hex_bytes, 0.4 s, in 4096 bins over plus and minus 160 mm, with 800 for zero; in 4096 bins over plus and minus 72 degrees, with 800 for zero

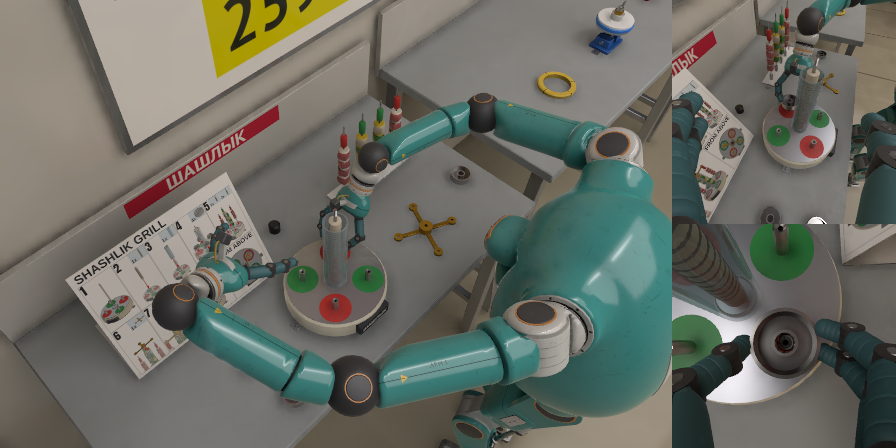R 2 1219 865, -36 86 -36, -71 0 70, 50, tips 0 -34 145, 12 33 146, -12 33 147. L -148 927 637, 40 47 79, 89 0 -45, 126, tips 0 75 145, 12 -74 147, -12 -74 147. Base. Camera 1334, 0 80 60, 100 0 0

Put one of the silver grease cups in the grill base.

7C37FB866800800800B8A800800800800800800800800800800800800800800800000800800800800800800800800800800800800
